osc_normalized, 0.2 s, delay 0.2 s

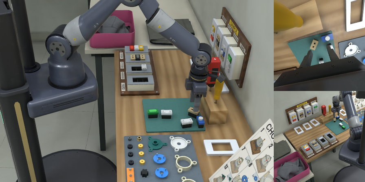R 463 -350 87, -1 1 -100, -38 -92 -1, 51. Base. Camera -271 -1237 943, 38 72 -58, 89 -46 2

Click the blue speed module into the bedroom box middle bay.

[0.003, -0.049, -0.073, 0.000, 0.000, 0.000, 0.08, 0.000, 0.000, 0.000]
